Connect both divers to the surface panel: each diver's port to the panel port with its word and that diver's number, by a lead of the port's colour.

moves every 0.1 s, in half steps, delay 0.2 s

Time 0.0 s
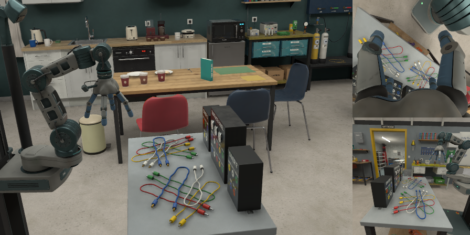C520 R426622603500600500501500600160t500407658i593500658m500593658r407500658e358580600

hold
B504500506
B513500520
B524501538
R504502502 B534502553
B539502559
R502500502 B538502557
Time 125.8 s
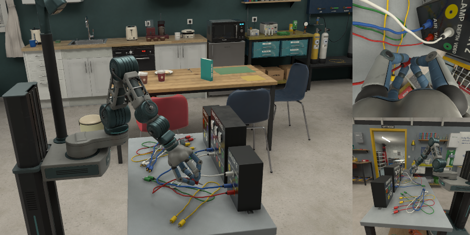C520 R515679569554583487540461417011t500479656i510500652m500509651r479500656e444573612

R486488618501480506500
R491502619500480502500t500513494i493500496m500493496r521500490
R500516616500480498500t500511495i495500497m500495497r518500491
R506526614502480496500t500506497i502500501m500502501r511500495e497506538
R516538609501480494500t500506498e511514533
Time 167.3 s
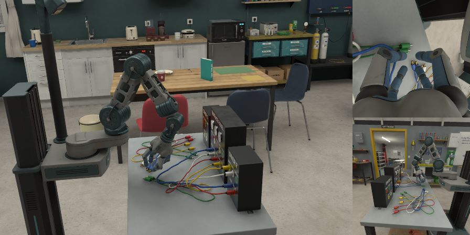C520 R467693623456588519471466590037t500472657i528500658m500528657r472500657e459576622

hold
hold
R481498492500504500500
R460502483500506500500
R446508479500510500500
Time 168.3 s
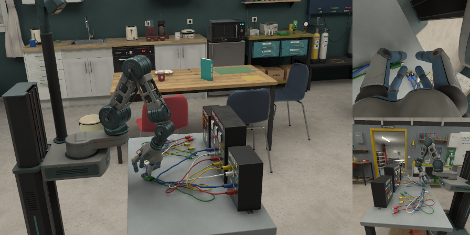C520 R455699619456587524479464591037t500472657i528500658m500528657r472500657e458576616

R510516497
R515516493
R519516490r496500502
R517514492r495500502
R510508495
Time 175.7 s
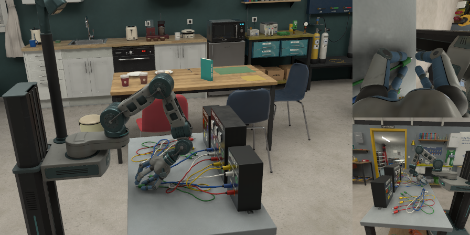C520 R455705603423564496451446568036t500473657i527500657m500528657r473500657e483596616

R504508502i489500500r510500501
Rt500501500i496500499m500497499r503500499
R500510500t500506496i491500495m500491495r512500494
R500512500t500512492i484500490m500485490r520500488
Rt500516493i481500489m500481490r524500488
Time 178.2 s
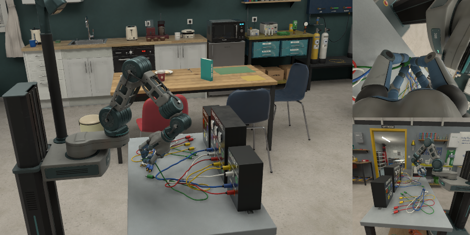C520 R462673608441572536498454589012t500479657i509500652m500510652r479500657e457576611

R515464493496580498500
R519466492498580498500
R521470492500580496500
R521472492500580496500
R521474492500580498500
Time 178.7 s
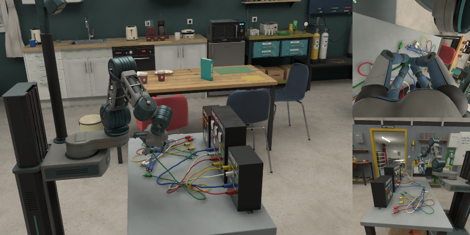C520 R468663608478576561555458572011t500480656i508500652m500510652r479500657e443573604

R525478490500578498500
R527480490500576496500t500516492i488500492m500487492r527500485
R529480487500576496500t500510496i496500498m500495498r518500491
R531482485500578498500t500508497i499500500m500499500r514500494
R535486483500576498500t500509496i497500498m500497498r516500492
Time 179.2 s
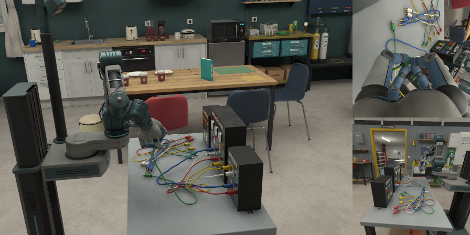C520 R476656606525577559588457520011t500480656i508500652m500510652r479500657e432568611

R540488478500574496500t500512494i493500496m500493496r519500490e480500574
R549490469502574496500t500514493i490500494m500490494r522500488e480500566
R555496465502572496500t500516492i488500492m500488492r525500486e481500554
R571504445499558494500t500517491i486500491m500485491r528500484e497502514
R586512430499538494500t500519490i484500489m500483489r530500482e517508466
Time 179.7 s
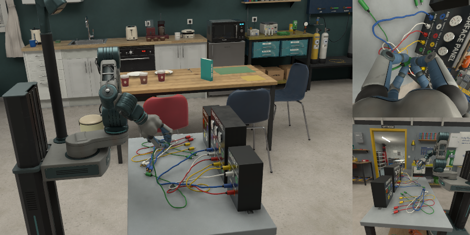C520 R487653600558576529579455459013t500479657i509500652m500511653r479500657e427566629

R592522424499520494500
R591532420499508492500
R589540420499500492500
R589546422499498492500
R590552424499500492500
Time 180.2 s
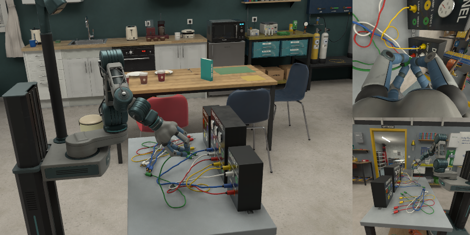C520 R509657581568572510560452436011t500480657i508500652m500510652r480500657e432569619

R588554428499500492500
R581554441497500490500
R574550453497500490500
R560540471499500492500
R547530484499500494500
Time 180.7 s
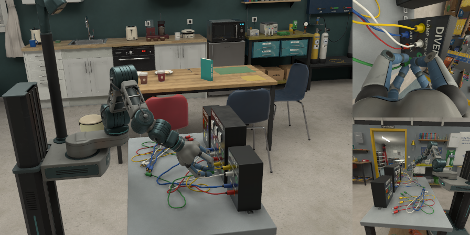C520 R532669562573567510556449435011t500480657i508500652m500510652r480500657e448582594

R534516495
R526506504
R516502505t500516492i488500492m500487492r527500485
R508502501t500511496i495500498m500495498r518500491
R504500500t500508497i499500500m500499500r514500493
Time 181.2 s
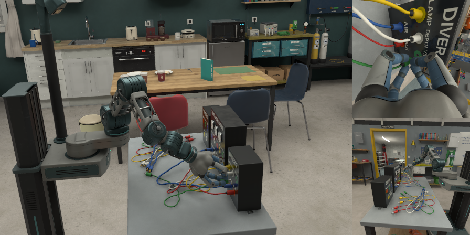C520 R543675558576564510554446435011t500480657i508500652m500510652r480500657e455590587

Rm500498499
hold
Ri497500498
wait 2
R510498505498500504500t500513494i492500495m500491495r521500489
R521496506499500508500t500514493i490500494m500490494r522500488
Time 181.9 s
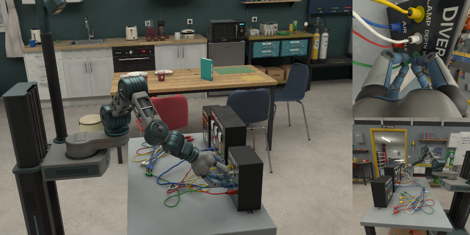C520 R544676558576564510554446435014t500479657i510500653m500512653r479500657e456590587

R521496506t500516492i488500492m500488492r525500486
R514498501t500514493i491500494m500490494r522500488
R510500501500502502500
R510498503498500504500
R512498503498500504500
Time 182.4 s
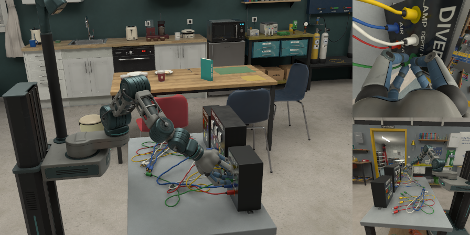C520 R548675559574567510556448436012t500479657i509500652m500510652r479500657e458590588

R512496501498500504500t500515492i489500493m500489493r525500486
Rt500518490i485500490m500484490r529500483
Rt500521488i481500487m500481487r533500479
Rt500524486i478500483m500477483r537500475
Rt500526484i475500480m500474480r540500471
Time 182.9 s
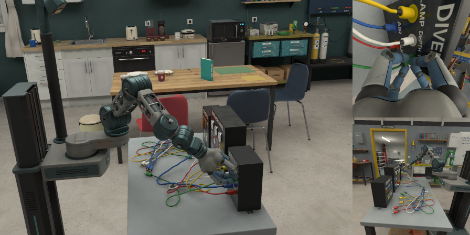C520 R550675559571570508558449436012t500479657i509500652m500510652r479500657e460590589

R504500502500498500500t500530481i470500475m500469475r544500465
R508498501501494506500t500530480i470500474m500469473r545500463
R512496501499492510500
R512496505499504506500i470500474m500469473
R511498507500516498500
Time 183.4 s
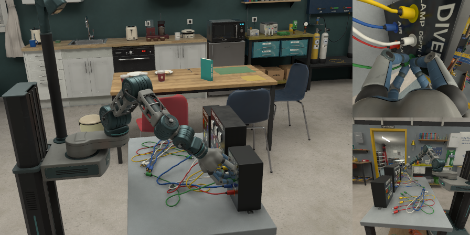C520 R550675559570571509559450436010t500480656i507500651m500509652r480500657e460590589

R507502505501508488500
R506504501501494484500t500523487i476500482m500475481r536500475
R502504500t500508496i491500494m500491494r514500493
R500500500500496500500t500499500i501500500m500501500r499500500
R500500502t500497500i503500500m500503500r497500500
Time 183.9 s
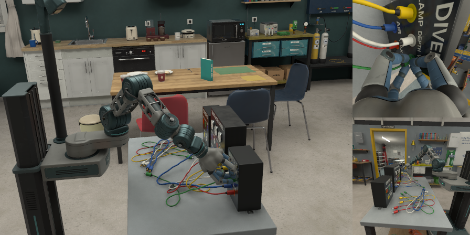C520 R551675559571570508557450435010t500480656i507500651m500509652r480500657e460590590

Rt500497500i503500500m500503500r497500500
R498498500
R496492500
R494484501500500498500r500500499
R490478499t500502501i506500505m500505505r505500500
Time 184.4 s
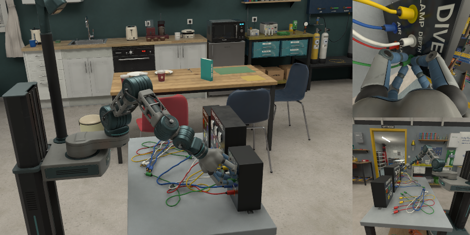C520 R551675559571570509558450436019t500476656i511500652m500514652r475500657e460590589

R478480496501500494500r504500500
R463488495501500492500t500503501i505500505m500504504
R457506494501500490500t500504500i500500502m500499501r504500500
R461524495501498492500t500504500i497500501m500496500r504500500
R474540496t500505500i496500500m500496500r504500500
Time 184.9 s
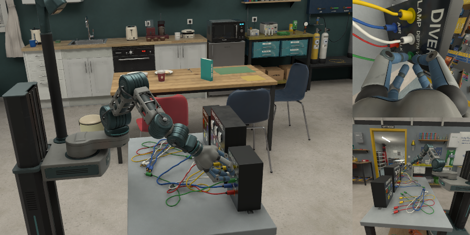C520 R546671559574567509556448436022t500478657i517500656m500519657r479500657e456587590

R488542497t500504500i495500500m500496500r504500500e503524484
R498536500500500500500t500505500i495500500m500496500r504500500e505526493
R504524502t500505500i495500500m500496500r504500500e507514493
R508512499t500504500i495500500m500496500r505500500e508508495
R508506499t500505500i495500500m500495500r505500500
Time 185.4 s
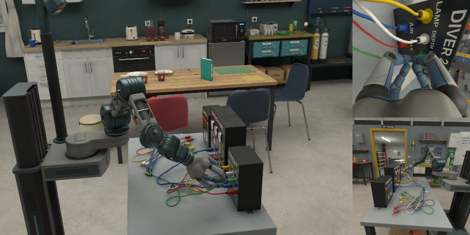C520 R540678558576564510554446436012t500484657i513500657m500515657r484500657e454591586

R510504503t500506500i498500500m500495500r506500500
R512502503t500501499i499500499m500494499r507500499
R518500504m500493499r503500499
R523496508m500492499r503500498
R527496512500496500500t500517492i480500488m500480488r523500487
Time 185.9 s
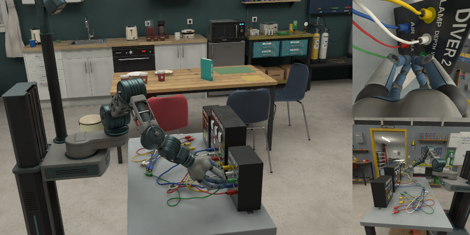C520 R541680558576564510554446436006t500487659i511500659m500512659r486500660e455592585

R533496515500490498500t500529483i463500473m500465472r539500471
R537498513500486498500t500537473i452500456m500455455r549500455
R535498515500484498500t500535474m500455457r547500456
R538496519500494498500i453500457m500456457r546500457
R536496523500508498500t500534475r545500458
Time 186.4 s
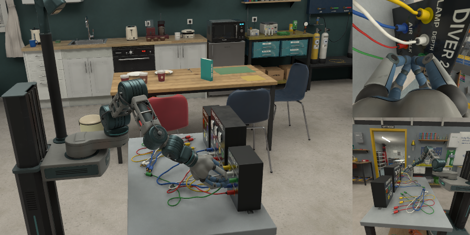C520 R543679558575565513557447438002t500488658i510500658m500509658r490500658e457593584

R537496527498522496500
R535500529498528496500
R537504527500514496500
R536506521500494496500
R534506517500482496500
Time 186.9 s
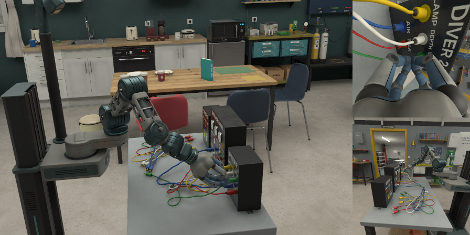C520 R543679559576565504550447432001t500488657i510500657m500508658r491500658e457590590

R531504515500482498500
R529504515
hold
hold
R517502511t500530478i458500463m500460463r541500463
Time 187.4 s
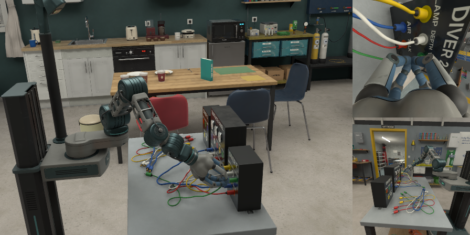C520 R543679558575565508554446435001t500488657i510500657m500508658r491500658e457591587

R506500503t500513490i479500483m500481483r520500483
R500500502500496498500t500492498i507500497m500508497r492500497
R496498502t500484500i518500500m500519500r482500500
R488490499t500482502i521500502m500521502r479500502
R478482496500500502500t500484502i516500502r481500502
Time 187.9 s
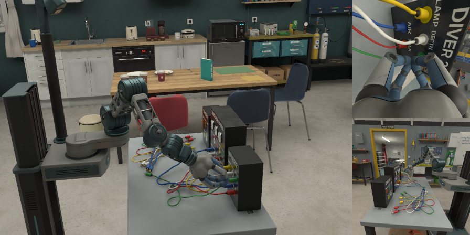C520 R543679558576565509554446436004t500487656i511500655m500510656r490500656e456591586

R468474497499500514500t500495501i506500501m500506501r493500501
R458470506497498530500t500501500r500500501
R442468523492492543500i499500500r503500500
R425470543488482549500i499500500
R423478555482468548500t500501500
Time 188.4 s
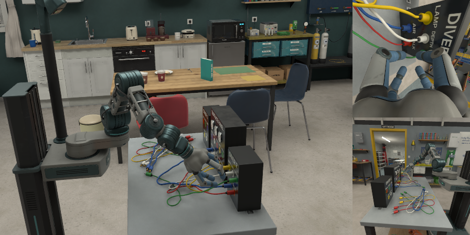C520 R534673558566574509562453438039t500470658i529500657m500529657r470500658e452585590

R429486560479454540500
R437494564479442534500
R441500561481436530500
R445504561484434526500
R447506561490432521500
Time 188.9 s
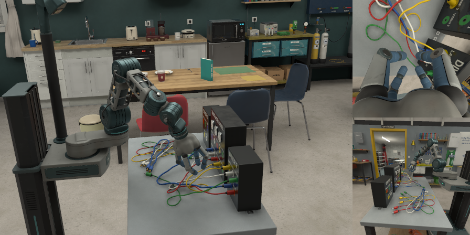C520 R515670573532594512592472474038t500472657i528500657m500528657r471500658e448576607

R449508561494430519500
R451510561495428516500
R453512560499428516500
R455514560501428514500e503502532
R457516558505428512500
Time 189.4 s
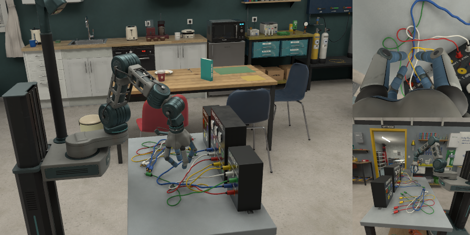C520 R502672587510598516594486530038t500472657i528500657m500528657r471500658e446573616

R457516560509430511500
R457518560513430511500
R459522558515430511500
R459524562519432510500
R459528562523434510500
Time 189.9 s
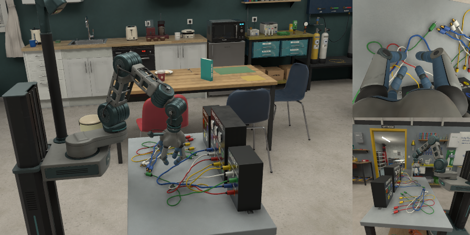C520 R488676605485597521552489585038t500472657i528500657m500528657r471500658e447573623

R457532560527436510500
R457538562529440509500
R461544560529450511500
R467548553527462514500
R477548536519480514500
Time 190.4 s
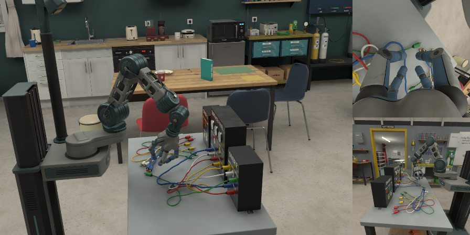C520 R476685622463589527499470595038t500472657i528500657m500528657r471500658e453575624

R488544521511494513500
R495528509505500510500
R498512502
hold
hold
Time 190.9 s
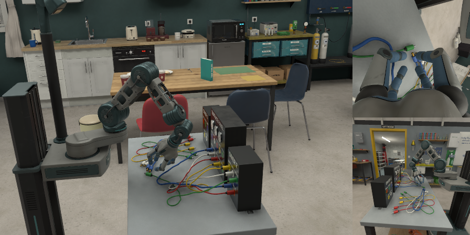C520 R472695629449580533491457590038t500472657i528500657m500528657r471500658e465584621

R488502501502500504500
R474504500507500509500
R466508501511500515500e513522483
R466512501514500519500
R470524503510498517500
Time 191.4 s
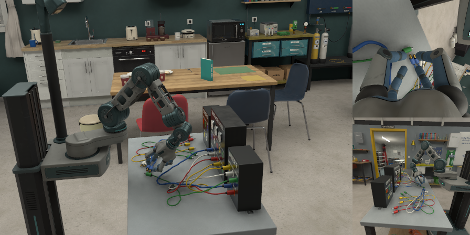C520 R469695629447578534492455589038t500472657i528500657m500528657r471500658e466585620

R474536500507498513500
R482536500
R492530499
R498522500
R500516500
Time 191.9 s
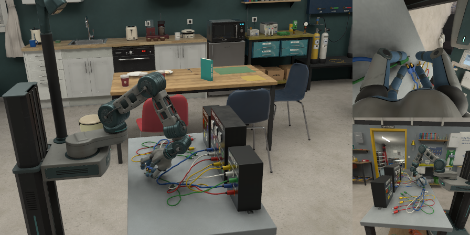C520 R461702629437567540498447585038t500472657i528500657m500528657r471500658e473594614

R502508500
R502506500t500505500i495500500m500494500r505500500
R502508500t500511500i489500500m500488500r511500500
R504508498i489500500m500488500r510500501
R502506498t500502499i496500498m500495498r503500499
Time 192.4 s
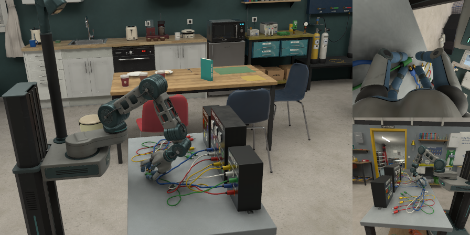C520 R461705629437567540498447585034t500474657i528500657m500528657r474500657e474596614

R502510498t500510495i487500494m500487494r515500493
Rt500517492i480500490m500480489r524500488
R500510498t500518492i480500489m500480489r525500487
Ri486500492m500487492
Ri488500493
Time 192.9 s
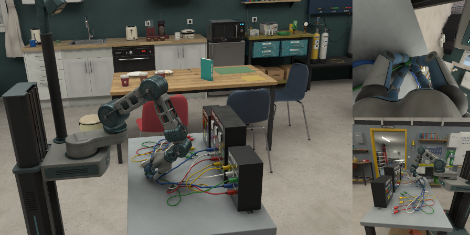C520 R462706629437567540498447585011t500480657i510500653m500509653r479500657e475597613

Rm500488493
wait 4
R500494502498502498500t500521489i483500489m500483489r530500483
R502478504496504498500i482500488m500482488r531500482
R505454510496510496500t500519491i485500491m500485491r528500485
R511440511494520497500t500513494i493500496m500493496r521500490
R515440511490540497500t500509496i496500498m500497498r518500492
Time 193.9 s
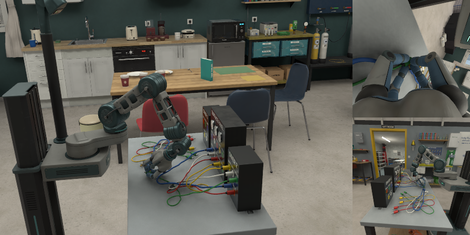C520 R462703630439568540499448586008t500481657i510500653m500508653r478500658e473595614

R521446510488556499500t500510495i493500496m500494496r522500489
R523452508490568499500t500512494i490500494m500490494r525500487
R525460508490574499500t500514493i487500492m500487492r528500485
R526468504490578501500t500516492i485500491m500485491r531500483
R526472504492578501500t500517491i482500489m500483489r534500481
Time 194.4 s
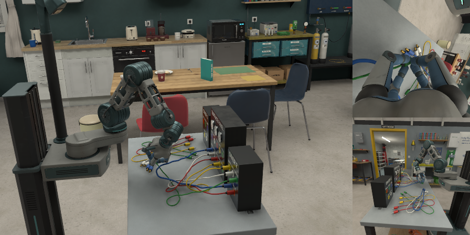C520 R468689633463575555536457583007t500483656i510500653m500509653r476500659e459582614

R528476501492578501500t500518490i481500488m500482488r535500479
R528480500494578499500
R530484499494578499500t500516491i482500488e443484537
R532486497494578501500
R534488497496578500500e439498560
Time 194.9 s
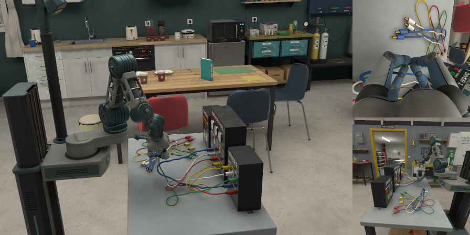C520 R477682633506580560583462542004t500485655i510500653m500508653r476500659e443573616

R537492493496578498500e441502563
R537494493496578496500e447500559
R545496488498578496500e459496554
R557500481500576496500e476498544
R566506478499572494500e493504535
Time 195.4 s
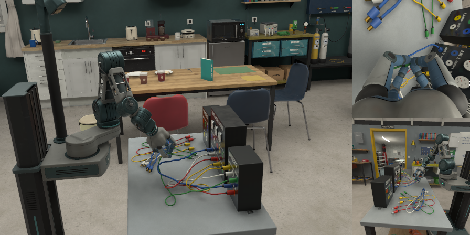C520 R488680631544581539590462478004t500485655i510500653m500508653r476500659e428572630

R584516468499558490500e525516508
R599524457499540486500
R610534450499520484500
R610540450499508484500
R601540459499502484500
